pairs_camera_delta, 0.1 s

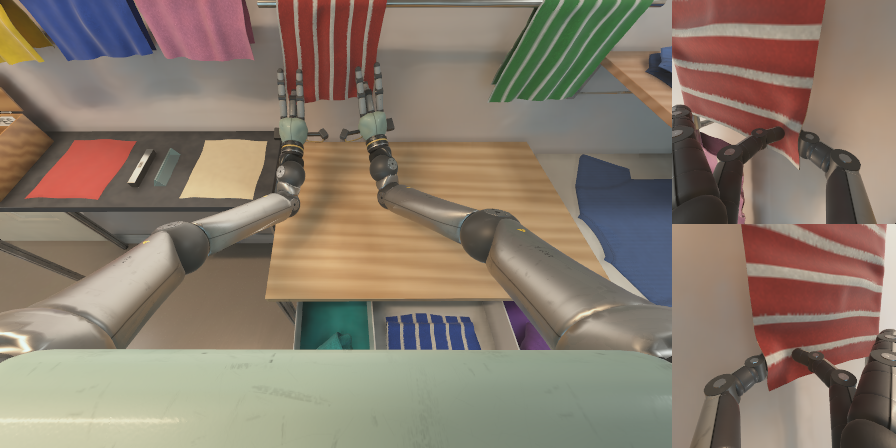R 75 -377 715, -24 -97 8, -1 -8 -100, 17, tips 0 -19 144, 23 101 131, 0 17 146, -23 101 130. L -112 -362 717, 4 -99 14, 0 14 99, 2, tips 0 13 143, 23 -99 132, 0 -7 142, -23 -100 132. Base. Head 0 57. Camera 1451, 0 -54 -84

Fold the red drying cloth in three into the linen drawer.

R: position x=+0 y=+0 z=+0 grip=-9 thumb thumb_x=+0 thumb_y=+5 thumb_z=-1 index index_x=+0 index_y=+2 index_z=-2 middle middle_x=+0 middle_y=-8 middle_z=-2 ring ring_x=+0 ring_y=+0 ring_z=+1 | L: position x=+0 y=+0 z=+0 grip=-2 thumb thumb_x=+0 thumb_y=-10 thumb_z=-4 index index_x=+0 index_y=+6 index_z=+5 middle middle_x=+0 middle_y=+11 middle_z=-5 ring ring_x=+0 ring_y=+8 ring_z=+6 | base forward=+0 left=+0 turn_left=+0.0 | head pan=+0.0 tilt=-0.1
